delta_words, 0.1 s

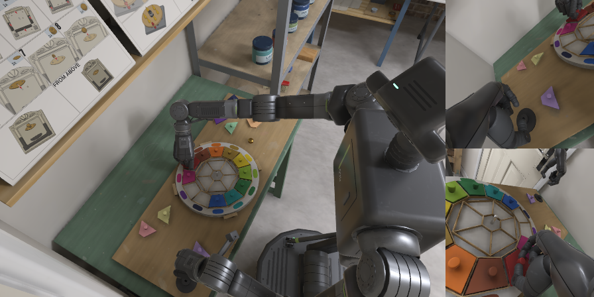R -180 1005 640, 0 100 1, 3 1 -100, 3, tips 18 34 106, 18 57 108, 6 46 63, -10 42 56, -22 42 51. L -138 945 235, 0 100 0, 87 0 -49, 14, tips 17 -27 106, 17 -68 108, 6 -44 74, -10 -40 66, -21 -39 59. Base. Camera 1051, -5 82 57, 100 6 0

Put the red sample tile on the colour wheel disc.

R right 1 down 1 near 2 ccw 1 close 3t500505498i501493497m500500500r500500500l501500500 L right 0 open 1t500500500i500499499m500500500r500500500l500500500 B500500500
